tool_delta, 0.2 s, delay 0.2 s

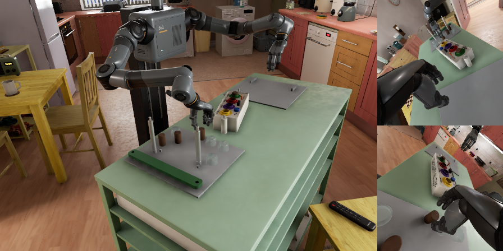R 23 564 1002, -1 100 0, 76 1 65, 42, tips 17 18 124, 26 76 125, 6 76 125, -13 40 66. L 418 462 1402, 0 100 0, 49 0 87, 43, tips 16 -17 124, 26 -76 125, 6 -76 124, -13 -40 66. Base. Camera 1512, -3 49 87, 100 5 0

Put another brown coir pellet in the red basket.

R500499516499499501490t501507500i500495500m500495499r500500499 L500500500500500500501t500500500i500500500r500500499 B500500500
